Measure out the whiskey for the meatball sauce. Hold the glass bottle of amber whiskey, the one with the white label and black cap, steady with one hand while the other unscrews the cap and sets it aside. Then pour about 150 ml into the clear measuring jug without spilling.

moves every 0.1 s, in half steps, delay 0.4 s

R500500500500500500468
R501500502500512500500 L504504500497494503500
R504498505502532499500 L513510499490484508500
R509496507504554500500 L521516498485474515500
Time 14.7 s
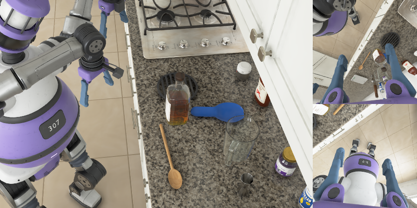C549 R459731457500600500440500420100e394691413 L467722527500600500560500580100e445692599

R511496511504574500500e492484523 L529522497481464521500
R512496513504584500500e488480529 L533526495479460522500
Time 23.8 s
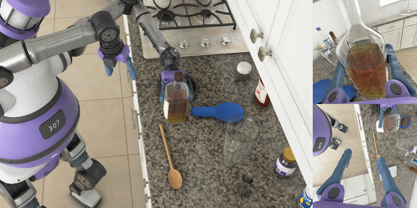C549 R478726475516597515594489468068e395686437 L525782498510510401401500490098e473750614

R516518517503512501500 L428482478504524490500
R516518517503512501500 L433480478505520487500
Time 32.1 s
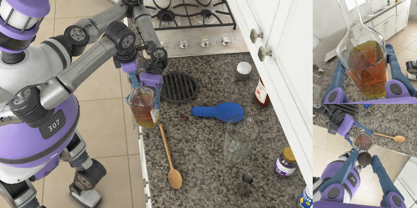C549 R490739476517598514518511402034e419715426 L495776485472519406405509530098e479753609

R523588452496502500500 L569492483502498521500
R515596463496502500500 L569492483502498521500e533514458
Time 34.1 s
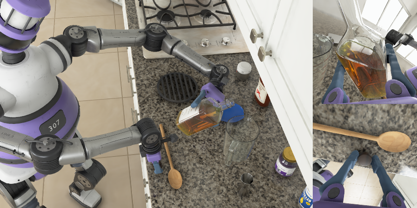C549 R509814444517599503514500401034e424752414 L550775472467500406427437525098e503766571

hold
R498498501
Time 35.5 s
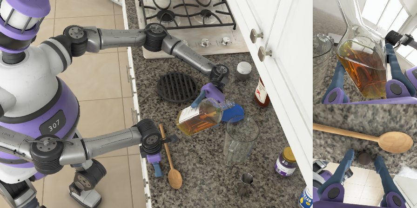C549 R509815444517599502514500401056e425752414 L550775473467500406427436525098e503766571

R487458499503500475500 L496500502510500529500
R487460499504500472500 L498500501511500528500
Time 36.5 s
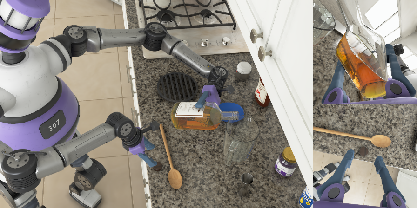C549 R503796443549587506513500401056e411742392 L549777473468500405466407511098e503765573

hold
hold
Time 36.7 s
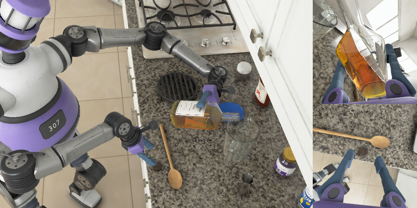C549 R503795443550587506513500401056e411741392 L549777473467500405470405510098e503765573

hold
L498494501502500504500
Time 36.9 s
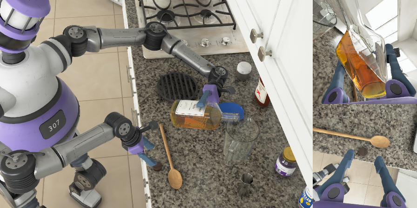C549 R503795443550587506513500401056e411741392 L549777473467500406471405510098e503765572

L498492501
hold
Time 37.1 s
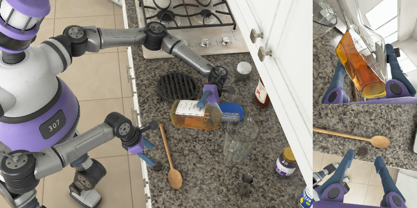C549 R503795443549587506513500401056e411741392 L549777473467500406471405510098e503765572

hold
hold
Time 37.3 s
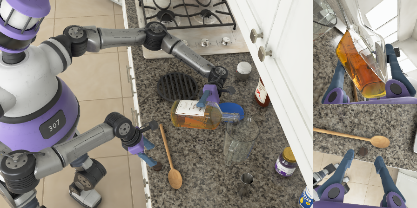C549 R503795443549587506513500401056e411741392 L549777473467500406471405510098e503765572

L498494501502500506500
L498492501502500510500
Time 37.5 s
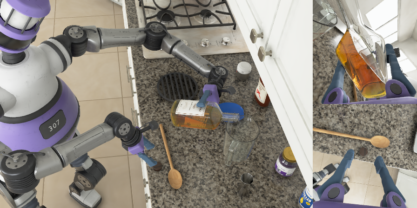C549 R503795443549587506513500401056e411741392 L549777473467500406471405510098e503765572

L497490499503500512500
L497490499505500513500
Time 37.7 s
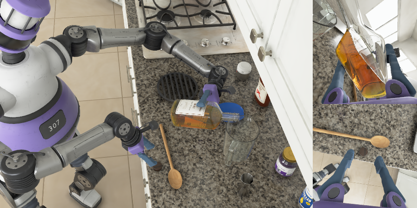C549 R503795443549587506513500401056e411741392 L549777473467500406471405510098e503765572

L498490501505500511500e501488502
L498490501503500512500e501488502
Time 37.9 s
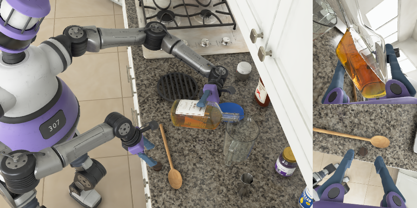C549 R503795443549587506513500401056e411741392 L549777473467500406473404509098e503765572

L498490501502500510500
L498492501503500507500
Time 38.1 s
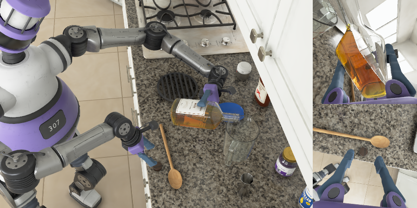C549 R503795443549587506513500401056e411741392 L549776473467500406477403508098e503764572

L498490501503500507500
L498490501
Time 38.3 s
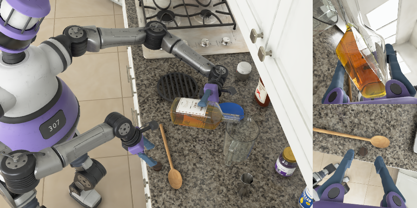C549 R503795443549587506513500401056e411741392 L549776473467500406480402507098e503764573

L498490501502500506500
hold
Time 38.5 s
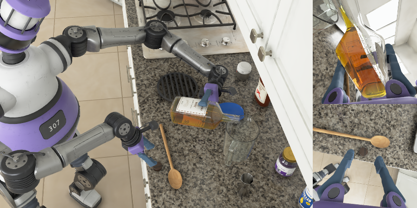C549 R503795443549587506513500401056e411742392 L549775473467500406483402506098e503763573

L498492501500500504500
L498492501500500504500
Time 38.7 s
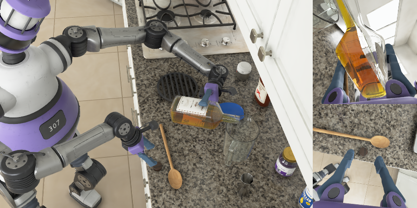C549 R503795443549587506513500401056e411742392 L549775473467500406485401505098e503763573

hold
L497492499502500504500
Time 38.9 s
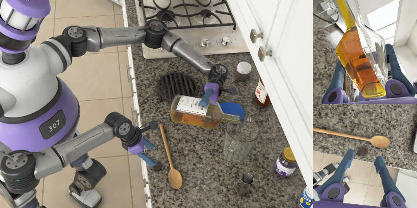C549 R503795443549587506513500401056e411742392 L549774473467500406487401504098e503762573

hold
hold
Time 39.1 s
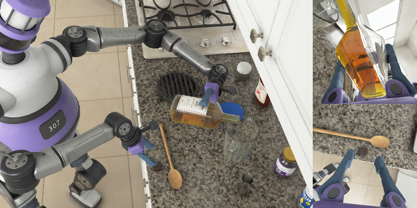C549 R503795443549587506513500401056e411742392 L549774473467500406487401504098e503763573

L498494501502500504500
L498492501
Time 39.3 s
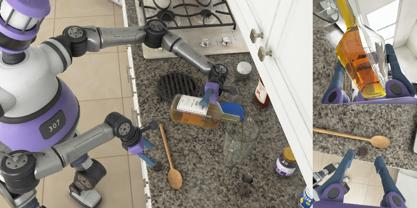C549 R503795443549587506513500401056e411742392 L549774473467500406488401504098e503762573

hold
L498492501500498504500
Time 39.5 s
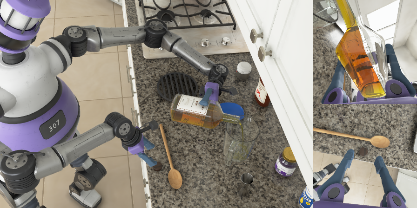C549 R503795443549587506513500401056e411742392 L549774473467500406489401504098e503762573

hold
L498494501502500504500
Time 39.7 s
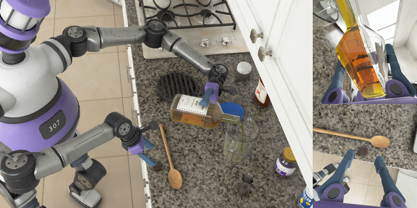C549 R503795443549587506513500401056e411742392 L549774473467500406489401504098e503762573

L497492499
hold
